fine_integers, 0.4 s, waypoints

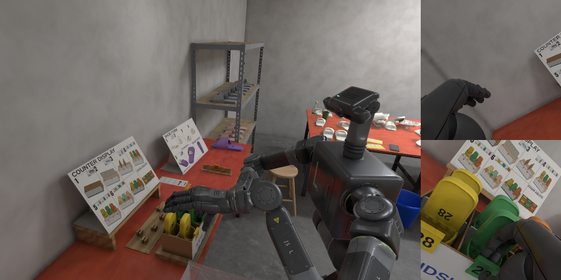R 512 -86 130, 28 -7 -96, 91 -30 29, 18, tips 15 31 124, 24 63 126, 6 63 125, -10 41 64, -22 39 56. L 532 256 425, 57 -6 -82, -82 9 -57, 96, tips 15 12 123, 21 -106 124, 4 -106 125, -13 -107 122, -28 -104 102. Base. Camera 449 760 867, 5 -92 -40, -100 -6 2
51202,-8580,12957,23459,17089,2736,1767,1460,3063,12396,2417,6322,12563,649,6337,12540,-992,4062,6368,-2185,3924,5570,53159,25607,42515,-17829,19815,-6218,9600,1508,1202,12308,2108,-10568,12423,399,-10621,12529,-1251,-10690,12154,-2811,-10438,10221,0,0,0

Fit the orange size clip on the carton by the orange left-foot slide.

49822,-10665,14957,23459,17086,2740,1734,1463,3075,12396,2416,6331,12562,647,6346,12538,-994,3997,6610,-2085,3824,5870,53130,25546,42544,-17822,19813,-6209,9600,1508,1202,12308,2108,-10566,12423,399,-10619,12530,-1251,-10691,12154,-2811,-10437,10222,-33,28,8
